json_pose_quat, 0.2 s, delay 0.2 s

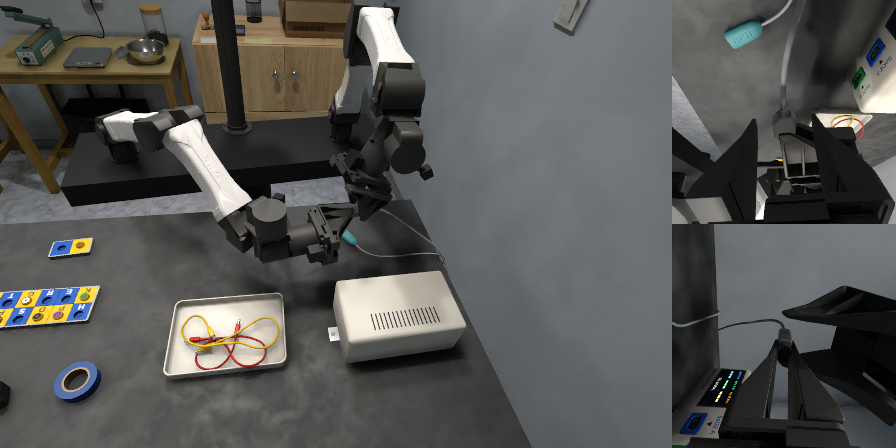R 473 183 148, -7 100 0, 1 0 100, 11. L 471 208 156, 4 -45 -89, 100 8 0, 52. Camera 973 -33 657, -66 25 -71, 28 96 8
{"right": {"position": [0.473, 0.183, 0.148], "rotation": [0.029, 0.024, -0.706, -0.708], "gripper": 0.011}, "left": {"position": [0.471, 0.208, 0.156], "rotation": [0.171, 0.659, 0.715, -0.159], "gripper": 0.052}}

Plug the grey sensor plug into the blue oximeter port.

{"right": {"position": [0.473, 0.183, 0.146], "rotation": [-0.012, 0.063, -0.704, -0.708], "gripper": 0.007}}
